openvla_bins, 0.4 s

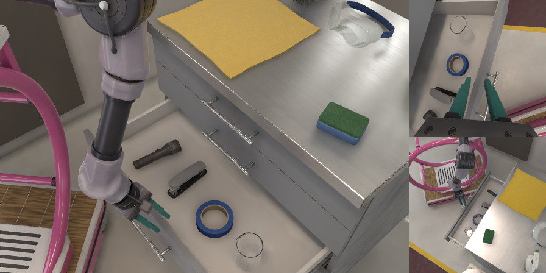R -115 219 1079, 46 55 70, -59 78 -22, 32. Camera 1582, -1 -64 -77

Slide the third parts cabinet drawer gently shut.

86 145 158 172 127 137 101
